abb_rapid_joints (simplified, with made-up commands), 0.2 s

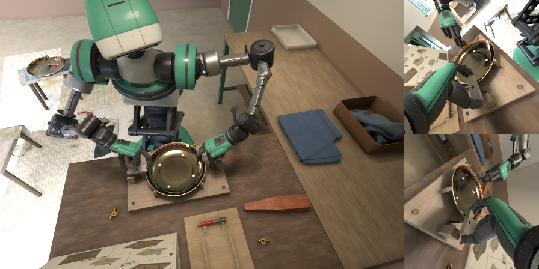R joints 61 25 -42 118 66 -81 -45, 476 38 91, 42 13 -90, -24 97 3, 68, tips 15 5 124, 24 90 126, 6 86 125, -10 43 56, -22 42 51. L joints 43 106 -34 117 139 -61 -73, 413 322 86, 5 -4 -100, -23 97 -5, 71, tips 14 -5 126, 24 -90 126, 7 -90 125, -11 -43 56, -22 -42 51. Torso joints 141. Base. Camera 841 286 796, -60 -1 -80, -4 100 2
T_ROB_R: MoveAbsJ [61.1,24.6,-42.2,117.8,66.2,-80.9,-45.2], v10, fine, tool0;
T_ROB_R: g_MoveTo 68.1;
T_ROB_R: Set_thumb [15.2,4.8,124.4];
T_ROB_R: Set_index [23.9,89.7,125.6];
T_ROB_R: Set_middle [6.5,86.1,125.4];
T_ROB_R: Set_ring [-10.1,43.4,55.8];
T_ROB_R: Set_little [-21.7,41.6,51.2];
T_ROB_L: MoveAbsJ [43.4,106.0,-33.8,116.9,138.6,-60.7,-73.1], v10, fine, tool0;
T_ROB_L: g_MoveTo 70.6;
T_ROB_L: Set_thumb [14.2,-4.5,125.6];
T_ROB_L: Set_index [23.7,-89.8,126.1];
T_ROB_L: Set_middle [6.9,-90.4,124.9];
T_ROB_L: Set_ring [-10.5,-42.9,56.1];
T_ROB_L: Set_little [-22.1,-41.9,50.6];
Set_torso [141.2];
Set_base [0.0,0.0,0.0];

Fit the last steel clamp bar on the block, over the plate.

T_ROB_R: MoveAbsJ [59.6,25.4,-42.8,118.6,64.6,-79.4,-45.6], v50, fine, tool0;
T_ROB_R: g_MoveTo 53.2;
T_ROB_R: Set_thumb [17.4,34.8,120.6];
T_ROB_R: Set_index [23.0,71.9,124.7];
T_ROB_R: Set_middle [6.2,74.3,123.9];
T_ROB_R: Set_ring [-10.4,42.9,55.8];
T_ROB_R: Set_little [-21.2,41.6,51.2];
T_ROB_L: MoveAbsJ [42.9,105.5,-34.9,117.1,137.9,-59.5,-73.8], v50, fine, tool0;
T_ROB_L: g_MoveTo 55.6;
T_ROB_L: Set_thumb [15.0,-29.5,123.9];
T_ROB_L: Set_index [22.6,-77.4,126.1];
T_ROB_L: Set_middle [6.9,-79.3,123.4];
T_ROB_L: Set_ring [-10.7,-43.1,56.1];
T_ROB_L: Set_little [-21.7,-42.0,50.5];
